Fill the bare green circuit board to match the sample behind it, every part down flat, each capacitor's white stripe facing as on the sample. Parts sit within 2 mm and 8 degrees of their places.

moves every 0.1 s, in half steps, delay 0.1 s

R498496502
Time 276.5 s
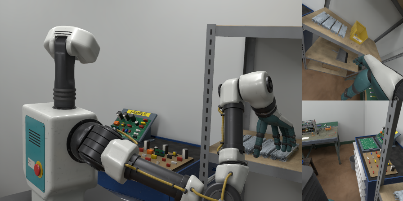C510 R587578514500600500578500563096t515488623i521606624m504606625r487607622l472604602e543597464

Rm500498500
R496496502i498500500m500481499r500489501l500498501
Ri496500500m500456485r500458494l502476507
Ri495500500m502446462r502437467l506446496
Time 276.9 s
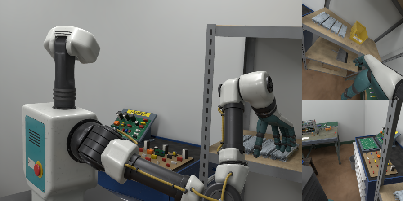C510 R587578514500600500578500563091t515488623i519605624m504582622r487589622l472597606e543597464

Rm502460457r503451448l507440468
Ri498500500m502484470l505463455
Rl501490466
Rm500499494l500500486
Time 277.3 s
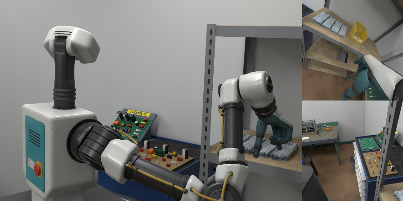C510 R587578514500600500578500563072t515488623i515605624m506544579r490540571l479538566e543597464

Rm500500496r500500495l500501494
R498490500m500500497
R496476500r500500498e497480492
R496460500r500500499e495462493
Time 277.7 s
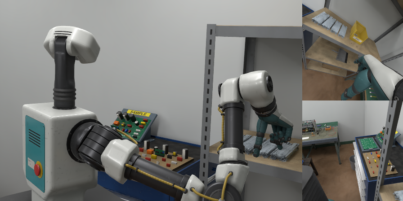C510 R587577514500600500578500563072t515488623i515606624m506544575r490540567l479539560e543596464

R496444502e496450496
R496442502e496448496
R498444502e495450493
R498450500e495452491
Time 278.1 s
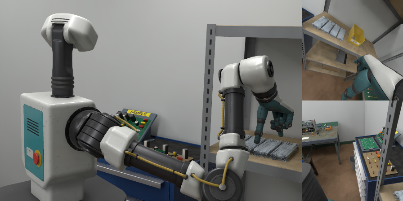C510 R587564513500600501578499563072t515488623i515606624m506544575r490540566l479539560e543586465

R498454502e495454491
R498460504e495456489
R498472504500500500500e492466483
Re492482481
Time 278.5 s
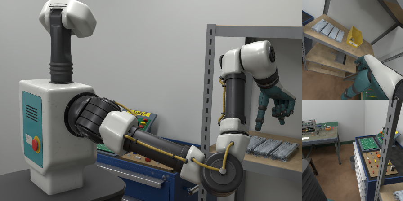C510 R587558514500600501578500563072t515488623i515606624m506544575r490540566l479539560e542577465

hold
R498498500
hold
hold
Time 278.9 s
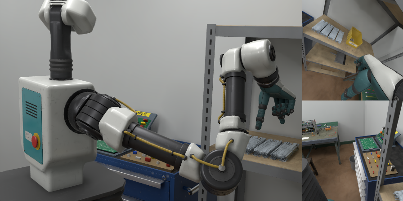C510 R587558513500600501578499563072t515488623i515606624m506544575r490540566l479539560e542577464

hold
B500503500
B499511500
B498520500
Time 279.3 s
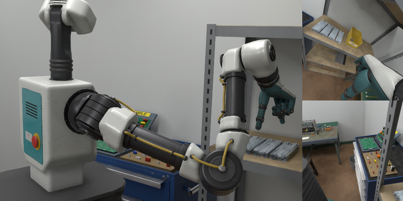C510 R586558514500600501578499563072t515488623i515606624m506544575r490540566l479539560e541577465

B498529501
B497538501
B496545501
B496552500
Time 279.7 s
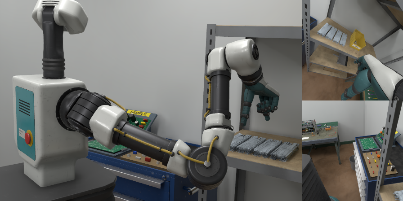C510 R575558527500600501578499563072t515488623i515606624m506544575r490540566l479539560e530577478

B496556501
B496560501
B495563501
B495565501
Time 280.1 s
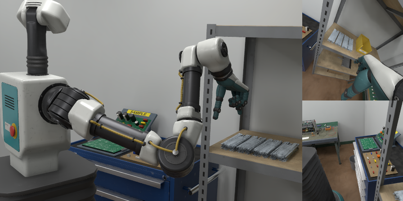C510 R557558546500600501578499563072t515488623i515606624m506544575r490540566l479539560e513577496

B495566501
B495564501
B495563501
B495559501
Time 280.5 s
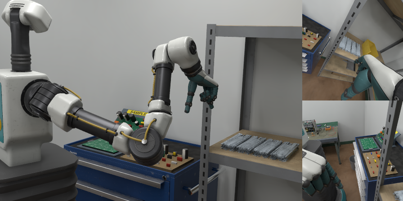C510 R538558567500600501577499563072t515488623i515606624m506544575r490540566l479539560e493577516

B496554501
B496547501
B497541500
B497533500
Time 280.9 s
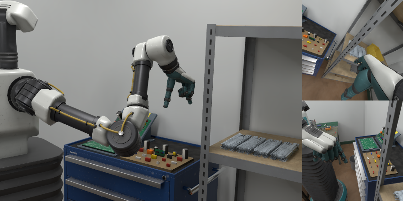C510 R523558583500600501577499563072t515488623i515606624m506544575r490540566l479539560e479576531

B498525500
B499516501
hold
B500504506
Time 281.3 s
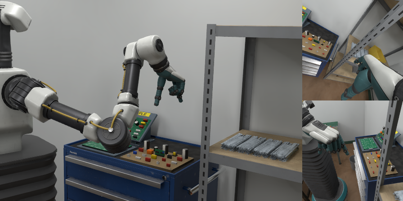C510 R518558589500600501577499564072t515488623i515606624m506544575r490540566l479539560e473576537

B499509518
B498518533
B497525547
B496531557
